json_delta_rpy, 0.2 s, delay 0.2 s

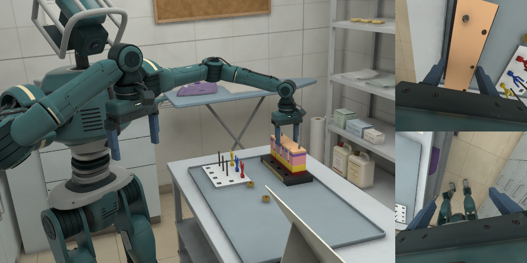R 396 -128 1229, 0 0 -100, 0 -100 0, 110. L 360 647 983, 0 0 -100, -57 -82 0, 62. Base. Camera 1110 -698 1573, -63 70 -33, 75 65 -6

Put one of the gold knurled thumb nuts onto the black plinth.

{"left": {"position": {"x": -0.5, "y": -0.8, "z": 5.5}, "grip": 0.61}}
